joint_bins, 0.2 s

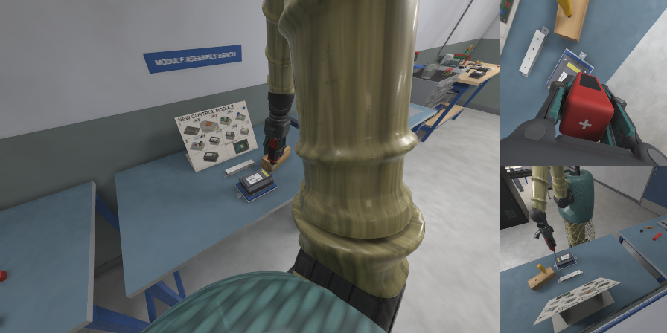R joints 160 2 -41 129 22 -35 24, 460 -518 1083, 2 -1 -100, -99 -13 -2, 42. Torso joints 658. Base. Head -43 42. Camera 111 -58 1513, 54 -51 -67, -68 -73 0

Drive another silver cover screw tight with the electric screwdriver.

128 128 128 128 128 128 128 75 128 128 128 128 128 128
